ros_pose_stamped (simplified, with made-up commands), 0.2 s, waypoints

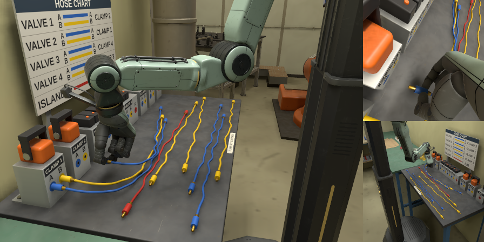R 490 257 52, 12 39 -91, -13 -91 -40, 0, tips 23 42 128, 24 68 130, 8 54 76, -14 52 67. Base. Camera 154 866 462, 19 -90 -39, -98 -21 0
pose: {position: {x: 0.4895, y: 0.2570, z: 0.0519}, orientation: {x: -0.975, y: 0.078, z: -0.047, w: 0.202}}
gripper: {position: 0.0004}
thumb: {thumb_x: 0.0227, thumb_y: 0.0417, thumb_z: 0.1277}
index: {index_x: 0.0245, index_y: 0.0681, index_z: 0.1302}
middle: {middle_x: 0.0083, middle_y: 0.0543, middle_z: 0.0756}
ring: {ring_x: -0.0143, ring_y: 0.0523, ring_z: 0.0670}
base: {forward: 0.0000, left: 0.0000, turn_left: 0.000}

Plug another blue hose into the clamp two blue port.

pose: {position: {x: 0.5024, y: 0.2623, z: 0.0456}, orientation: {x: -0.971, y: 0.108, z: -0.047, w: 0.207}}
gripper: {position: 0.0000}
thumb: {thumb_x: 0.0257, thumb_y: 0.0641, thumb_z: 0.1155}
index: {index_x: 0.0295, index_y: 0.0468, index_z: 0.1169}
middle: {middle_x: 0.0083, middle_y: 0.0541, middle_z: 0.0754}
ring: {ring_x: -0.0138, ring_y: 0.0517, ring_z: 0.0669}
base: {forward: -0.0001, left: 0.0000, turn_left: 0.000}
